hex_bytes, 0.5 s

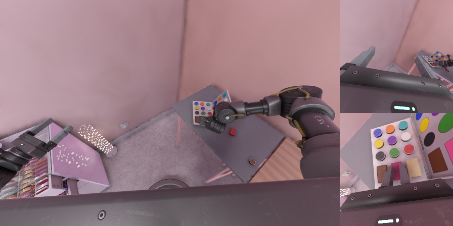R 234 619 433, 6 72 69, 100 0 -9, 17. L -453 395 244, 36 7 93, 93 -9 -35, 110. Camera 650, 0 79 61, 100 0 0

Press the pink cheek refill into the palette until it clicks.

9097E66B680D7F67E07A88007F9801802800800000
